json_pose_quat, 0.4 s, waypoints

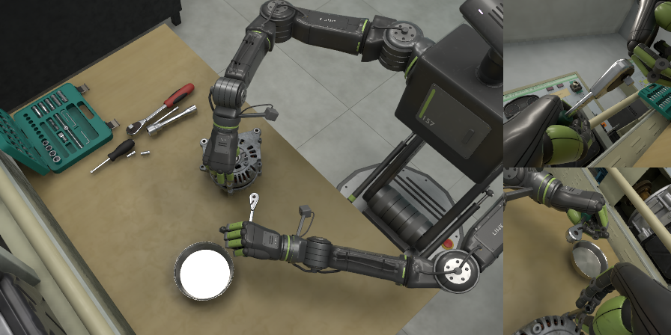R 547 -286 898, 1 0 -100, 79 62 1, 3, tips 15 37 124, 23 55 125, 6 55 125, -10 42 57, -22 41 52. L 663 -166 905, 63 -63 -46, -30 35 -89, 0, tips 24 -67 106, 21 -45 62, 6 -40 64, -10 -39 62, -18 -34 50. Camera 855 181 1968, -30 -37 -88, -76 65 -1
{"right": {"position": [0.547, -0.286, 0.898], "rotation": [0.007, 0.436, 0.900, 0.002], "gripper": 0.003, "thumb": [0.015, 0.037, 0.124], "index": [0.023, 0.055, 0.125], "middle": [0.006, 0.055, 0.125], "ring": [-0.010, 0.042, 0.057], "little": [-0.022, 0.041, 0.052]}, "left": {"position": [0.663, -0.166, 0.905], "rotation": [0.207, -0.312, 0.795, -0.478], "gripper": 0.000, "thumb": [0.024, -0.067, 0.106], "index": [0.021, -0.045, 0.062], "middle": [0.006, -0.040, 0.064], "ring": [-0.010, -0.039, 0.062], "little": [-0.018, -0.034, 0.050]}}

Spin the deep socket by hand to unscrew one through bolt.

{"right": {"position": [0.549, -0.287, 0.897], "rotation": [0.009, 0.061, 0.998, -0.002], "gripper": 0.000, "thumb": [0.015, 0.042, 0.123], "index": [0.023, 0.052, 0.124], "middle": [0.006, 0.053, 0.125], "little": [-0.021, 0.041, 0.053]}, "left": {"position": [0.664, -0.166, 0.905], "rotation": [0.205, -0.312, 0.795, -0.477], "thumb": [0.026, -0.084, 0.090], "index": [0.020, -0.040, 0.060], "ring": [-0.011, -0.041, 0.058], "little": [-0.016, -0.036, 0.049]}}
